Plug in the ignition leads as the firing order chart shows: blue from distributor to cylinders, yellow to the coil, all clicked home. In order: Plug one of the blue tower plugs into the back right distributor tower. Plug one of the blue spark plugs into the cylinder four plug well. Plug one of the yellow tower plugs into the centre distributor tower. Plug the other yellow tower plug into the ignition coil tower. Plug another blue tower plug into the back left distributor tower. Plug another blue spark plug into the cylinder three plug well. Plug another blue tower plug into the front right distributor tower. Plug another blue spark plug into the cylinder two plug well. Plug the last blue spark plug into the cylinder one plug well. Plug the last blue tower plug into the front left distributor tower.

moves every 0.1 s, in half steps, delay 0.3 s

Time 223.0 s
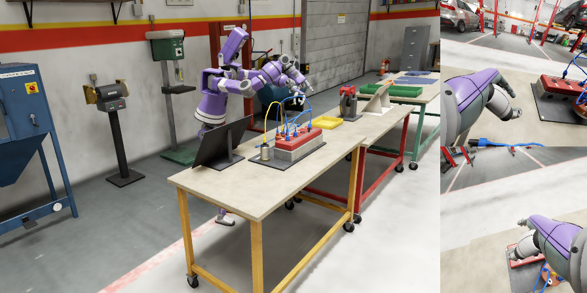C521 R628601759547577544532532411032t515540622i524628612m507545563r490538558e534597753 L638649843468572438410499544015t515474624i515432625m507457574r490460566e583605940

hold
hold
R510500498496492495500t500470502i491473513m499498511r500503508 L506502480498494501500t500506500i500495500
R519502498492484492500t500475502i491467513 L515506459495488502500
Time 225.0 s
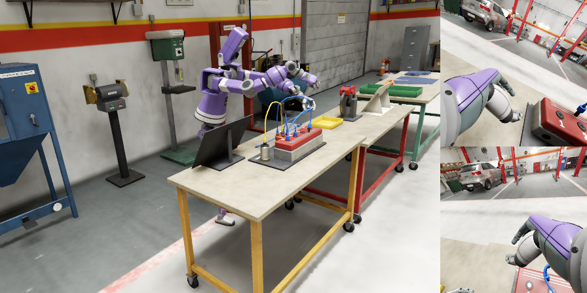C521 R644602757542576550572506431014t515527624i515567625m506543574r490541565e538597757 L650652807484560422401494515023t515480624i515427625m507457574r490460566e592608910

Rm500500502 B500500499
B503499490
B508496473
B512493456
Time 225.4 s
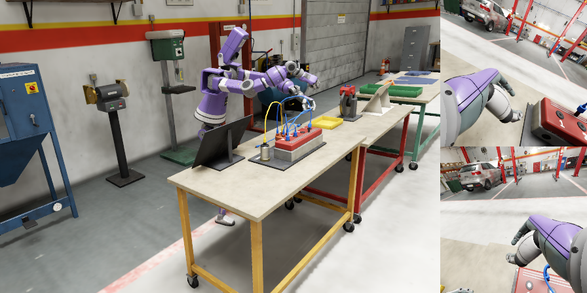C521 R643602757542576550572506431014t515527624i515567625m506544574r490541566e537597757 L649652807484560422401494515023t515480624i515427625m507457574r490460566e592608910

B515491445
B517490439
B516491442
B513492451
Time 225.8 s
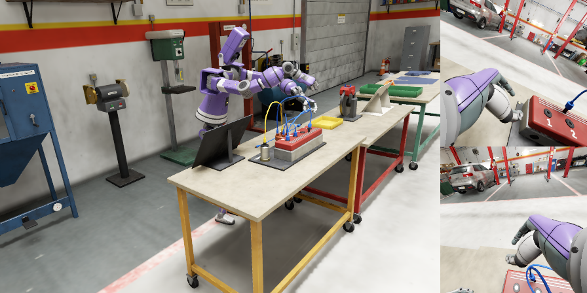C521 R633602735548576544563506423015t515526624i515567625m506543574r490541566e528597748 L645653784475560424404494527023t515480624i515427625m507457574r490460566e601608893

B509494465
B504498484
hold
R501498507500500500500
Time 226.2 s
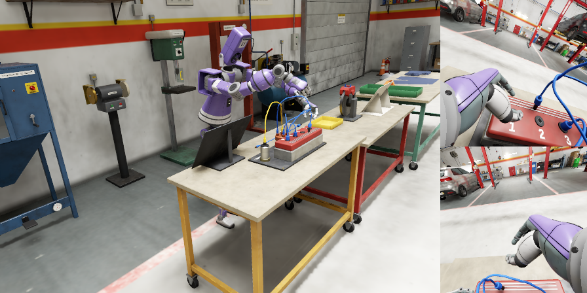C521 R617602708554576537551506414015t515526624i515567625m506543574r490541566e515597738 L636653755464560429409494541023t515480624i515427625m507457574r490460566e609608870

hold
hold
hold
hold
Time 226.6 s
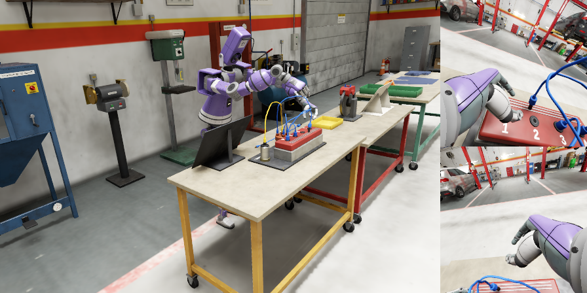C521 R616602709554576537550506414015t515526624i515567625m506543574r490541566e514597738 L636652755463560429409494542023t515480624i515427625m507457574r490460566e609608869

hold
L498504486501498502500
L496510470500496503500
L494516455499494506500
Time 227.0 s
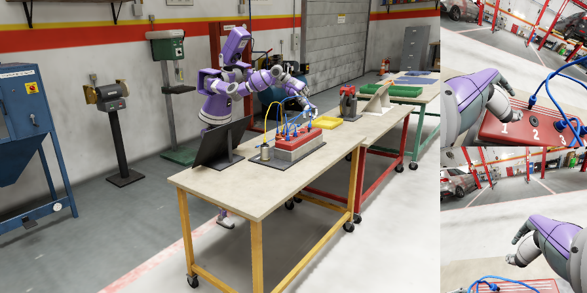C521 R616602708554576537550506414015t515526624i515567625m506543574r490541566e514597737 L636652755463560429409494542023t515480624i515427625m507457574r490460566e609608869

L496518449499494506500
L494516445501494504500
L492514450500494503500
L494510461
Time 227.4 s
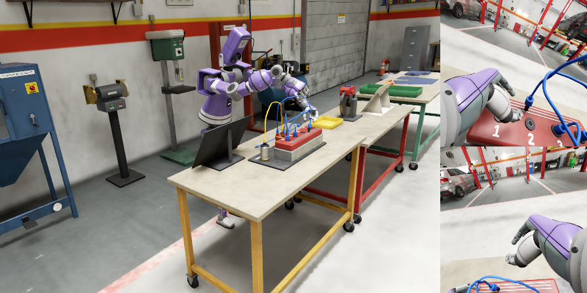C521 R616602708554576537550506414015t515526624i515567625m506543574r490541566e514597737 L635655747464559428408491539023t515480624i515427625m507457574r490460566e607610863

L493506470500498500500
L495502481
L494502487
hold
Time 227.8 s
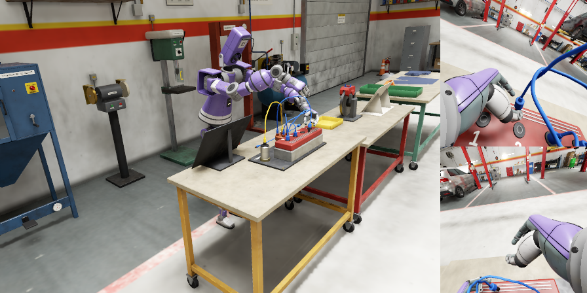C521 R616602708554576537550506414015t515526624i515567625m506543574r490541566e514597737 L633658737465558427407489536023t515480624i515427625m507457574r490460566e602613850

L500500497
hold
hold
hold
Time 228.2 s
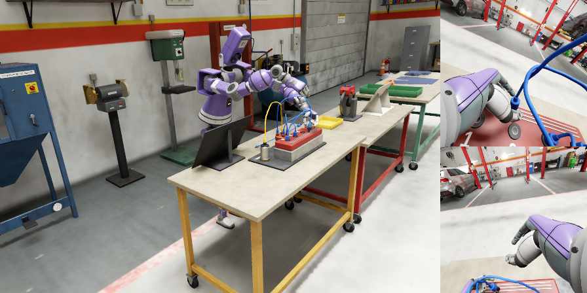C521 R616602708554576537550506414015t515526624i515567625m506543574r490541566e514597737 L632658735465558427407489536023t515480624i515427625m507457574r490460566e601613848

L501498502
L503498503500500503500
hold
hold
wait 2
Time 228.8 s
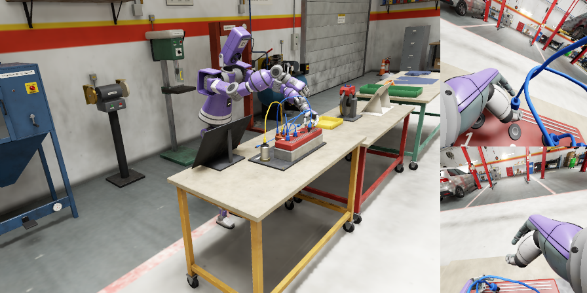C521 R616602708554576537550506414015t515526624i515567625m506543574r490541566e514597737 L633658735464558427407488536023t515480624i515427625m507457574r490460566e602613848

hold
Lt500495500i500505500
hold
Li500505500
Lt500497500i500505500
Lt500497500i500505500
Lt500497500i500505500
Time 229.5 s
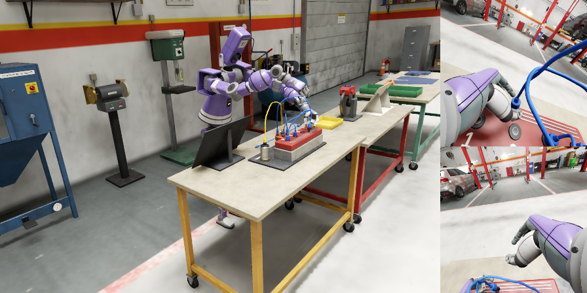C521 R616602708554576537550506414015t515526624i515567625m506543574r490541566e514597737 L633658735464558427407488536017t515476624i515431625m507457574r490460566e602613848

Lt500497500i500505500
Lt500497500i501505500
Lt500499500i501506500
Lt500497499i500505498
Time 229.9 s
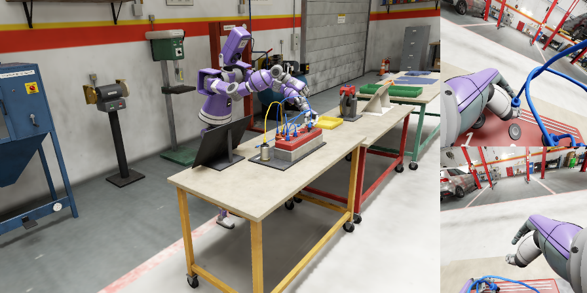C521 R616602708554576537550506414015t515526624i515567625m506543574r490541566e514597737 L633658735464558427407488536011t515473624i515437626m507457574r490460566e602613848

Lt501491498i501508497m500500498r500500498
Lt501486496i502511495m500500497r500500497
Li502510496m500500497r500500497
Lt501487497i502511497m500500497r500500497
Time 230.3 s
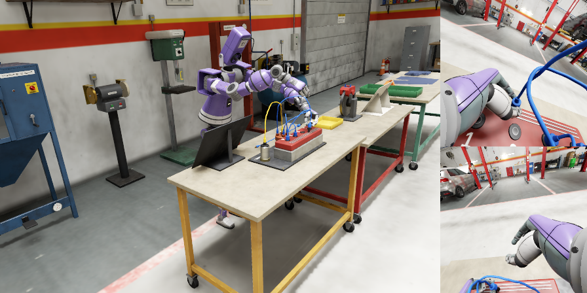C521 R616602708554576537550506414015t515526624i515567625m506543574r490541566e514597737 L633658735464558427407488536010t515473624i516440626m507457574r490460566e602613848

Lm500500497r500500497
Li501512496m500500497r500500497
hold
Lm500500497r500499497
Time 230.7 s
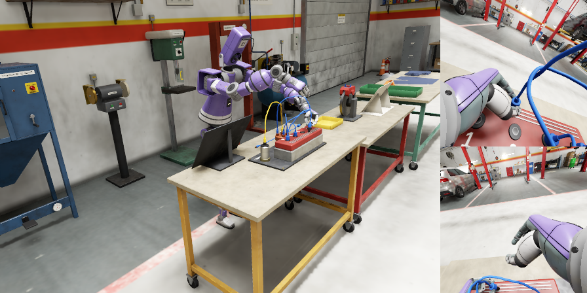C521 R616602708554576537550506414015t515526624i515567625m506543574r490541566e514597737 L633658735464558427407488536008t515471624i516440625m507457570r490460562e602613848

Li502512496r500502499
hold
Lr500502500
Lr500501500
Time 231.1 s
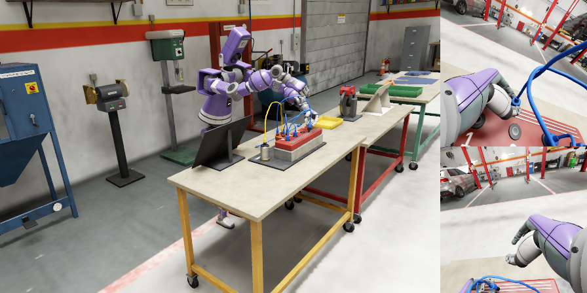C521 R616602708554576537550506414015t515526624i515567625m506543574r490541566e514597737 L633658735464558427407488536008t515471624i516440625m507456566r490460558e602613848

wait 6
R492500499 L496492501
R482500497 L490486501
R471500493503496503500 L481482503503504495500e509482511
R463500490508492506500 L470482504508508488500
R457500486512488511500 L463488505513512481500
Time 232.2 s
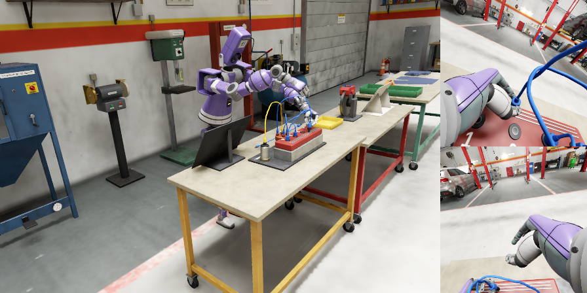C521 R616602708554576537550506414015t515526624i515567625m506543574r490541566e514598737 L632657735464558427407488536008t515471624i516440625m507456565r490462558e602612849

R456500485514484514500 L460498505518514477500
R464498488513484513500 L466500503516514482500
R474500493511488509500 L476500502511510485500
R487500497
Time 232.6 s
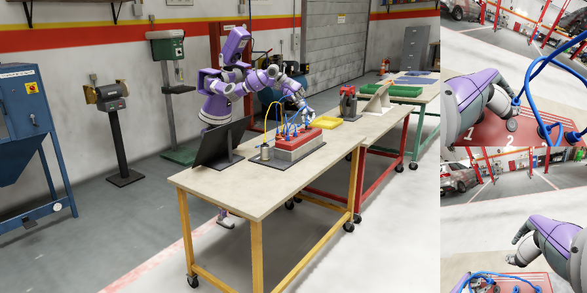C521 R608602706548576543554512417015t515526624i515567625m506543574r490541566e510597735 L627654736466565432409494540008t515471624i516440625m507456565r490462558e604609851

L496500501503502497500
R500500500
hold
hold
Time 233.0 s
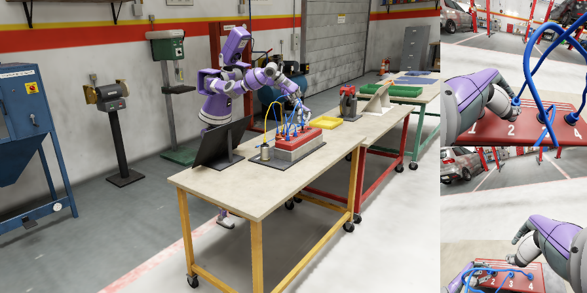C521 R602602705539575553560522423015t515526624i515567625m506543574r490541566e510593735 L621655737469574440411500546008t515471624i516440625m507456565r490462558e604607851

L500504500501500504500
L500508500501500507500
L500510500501500504500
L500508500
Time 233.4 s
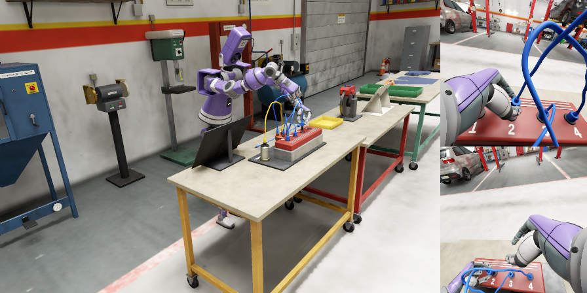C521 R602602705539576553560522423015t515526624i515567625m506543574r490541566e510593735 L621655737468574441411499546008t515471624i516440625m507457565r490462558e604607851

L500508500
L500508500
L498510501
L498510501
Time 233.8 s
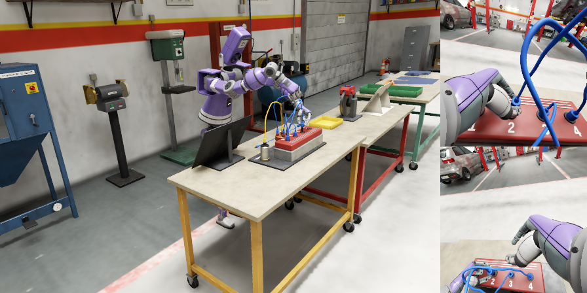C521 R602602705539576553560522423015t515526624i515567625m506543574r490541566e510593735 L621657737466574441412497546008t515471624i516440625m507457565r490462558e604607850

hold
hold
L500500500
L500492500
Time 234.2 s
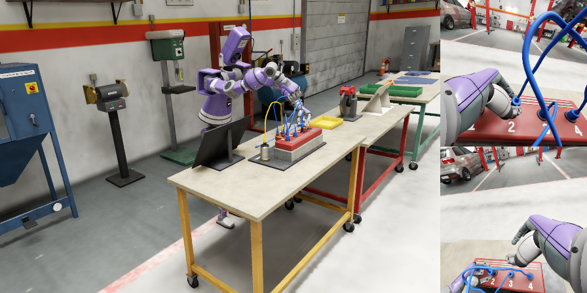C521 R601602705539576553560522423015t515526624i515567625m506543574r490541566e510593735 L621657737467574441412497546008t516471624i516440625m507457565r490462558e604608850

L502492499
L502494499500500497500
L502500499
L499504498
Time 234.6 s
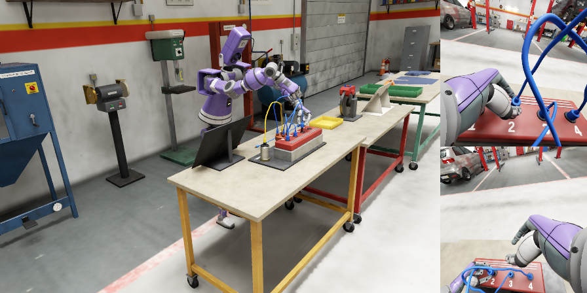C521 R602602705539576553560522423015t515526624i515567625m506543574r490541566e510593735 L621656737467574441411497546008t516471624i516440625m507457565r490462558e604607850

L500508500
L500508500e500498497
L500510500
L500512500
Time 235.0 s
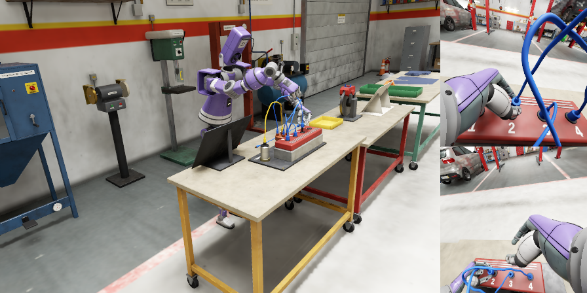C521 R602602705539576553560522423015t515526624i515567625m506543574r490541566e510593735 L621657737467574442411498546008t516471624i516440625m507457565r490462558e603608850

hold
hold
L500504500
L500496500
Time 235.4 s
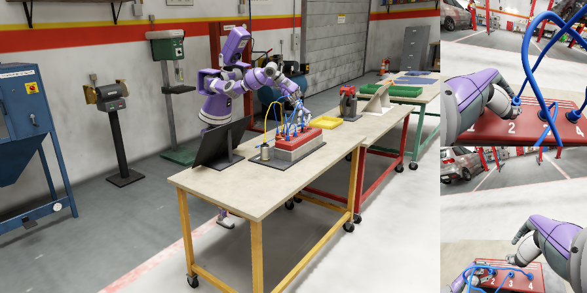C521 R601602705539576553560522423015t515526624i515567625m506543574r490541566e510593735 L621658737467574441411498546008t517471624i516440625m507457565r490462558e604607850

L500490500
L500486500
L500488500
hold
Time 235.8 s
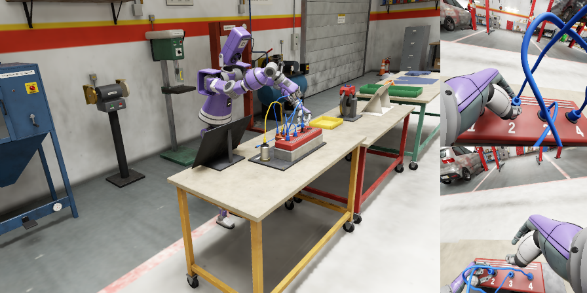C521 R602602705539576553560523423015t515526624i515567625m506543574r490541566e510593735 L621657737467574442411498546008t516471624i516440625m507457565r490462558e604607850

hold
hold
L500498500
hold
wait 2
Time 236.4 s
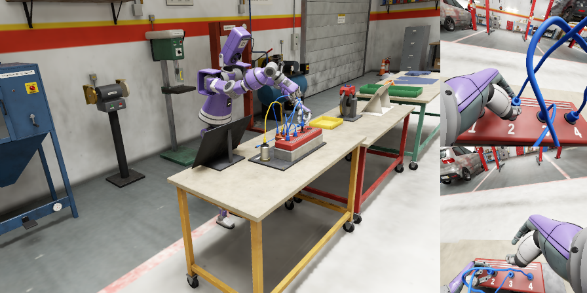C521 R602602705539576553560522423015t515526624i515567625m506543574r490541566e510593735 L621655737467574442411498546008t516471624i516440625m507457565r490462558e604606850

L500504500497500497500
L501506502495500494500
L501506502
L501506502
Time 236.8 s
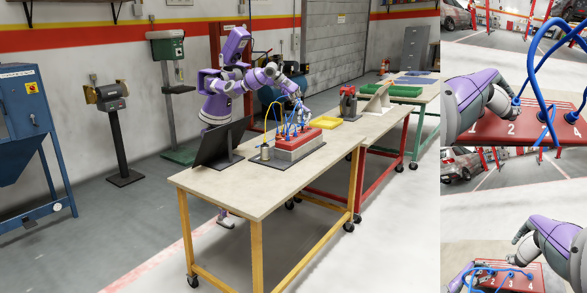C521 R602602705539576553560522423015t515526624i515567625m506543574r490541566e510593735 L621655737468574441411499546008t516471624i516440625m507457565r490462558e604607850

L500508500
L500510500
L500510500
L500508500
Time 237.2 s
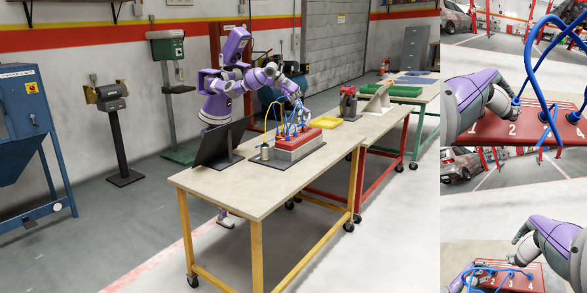C521 R602602705539576553560522423015t515526624i515567625m506543574r490541566e510593735 L622657737469574440411501546008t516471624i516440625m507457565r490462558e604608851

hold
hold
hold
L499504498t500490497i501509497m499500508r500498507
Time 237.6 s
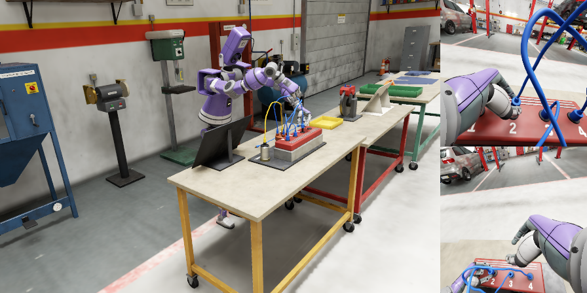C521 R602602705539576553560522423015t515526624i515567625m506543574r490541566e510593735 L622658737469574440411501546008t516471624i516440625m507457565r490462558e604609851

L499506498t501479494i503519493m500500505r500497504
Lt502471489i505527487m500499500r500498500
Lm500500497
L500502500502500499500m500500497r500500497
Lm500500497r500499497
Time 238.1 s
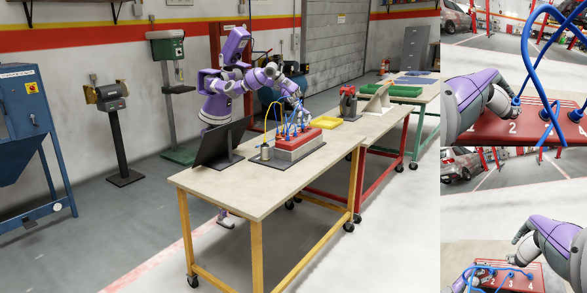C521 R602602705539576553560522423015t515526624i515567625m506543574r490541566e510593735 L621659737469574440411501546008t515471624i515440625m506457571r490460563e603610850

Lm500500497
hold
L501506502m500499498r500499498
L500514500
